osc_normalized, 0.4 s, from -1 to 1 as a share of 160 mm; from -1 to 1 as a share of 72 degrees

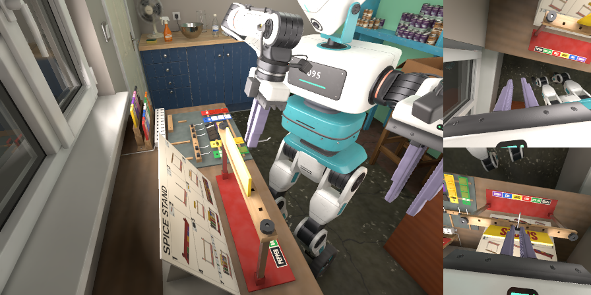R 474 63 315, 18 -10 -98, 42 91 -1, 13. L 425 389 342, 1 1 -100, -7 -100 -1, 24. Base. Camera 826 418 664, -47 -65 -60, -80 60 -3

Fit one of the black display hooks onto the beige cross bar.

[0.190, 0.135, -0.205, 0.000, 0.000, 0.000, 1.00, 0.000, 0.000, 0.000, 0.000, 0.000, 0.000, 0.62, 0.000, 0.000, 0.000]
